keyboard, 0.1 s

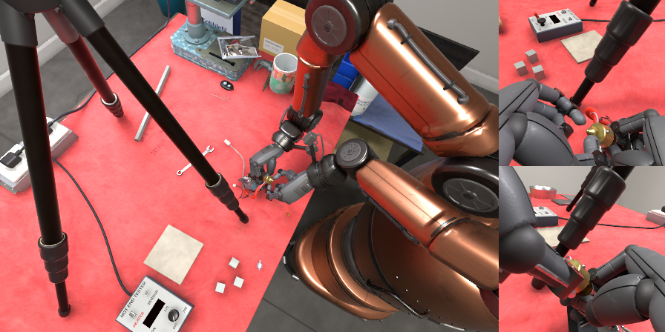R 73 646 233, -2 71 -70, -98 -16 -14, 0, tips 13 43 101, 19 35 103, 4 30 98, -8 37 47. L 94 602 228, -48 73 48, 53 -19 83, 7, tips 15 -25 91, 15 -54 92, 5 -37 62, -8 -34 55. Camera 1466, 6 91 41, 100 -6 0

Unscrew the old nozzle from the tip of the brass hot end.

L> s1 k5 e8 j5
